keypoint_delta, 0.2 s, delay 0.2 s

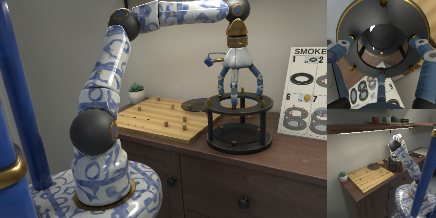R 208 273 864, 1 100 0, 39 0 92, 119, tips 0 -68 147, 59 35 147, -58 33 146. Base. Camera 431, -3 33 94, 100 9 0

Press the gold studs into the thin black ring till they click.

R500496503502501504497501496t500500500i498495503m500501501 B500500500
